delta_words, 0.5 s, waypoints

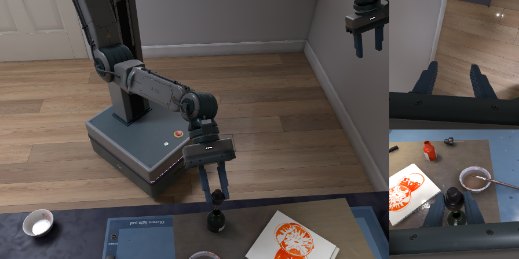R 47 653 428, 19 55 -81, -97 0 -23, 28. L 526 581 901, 31 93 -18, -94 27 -23, 50. Camera 793, 0 72 70, 100 1 0

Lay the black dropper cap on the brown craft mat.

R left 6 up 4 near 2 tipaway 5 cw 7 tipright 6 close 10 L right 0
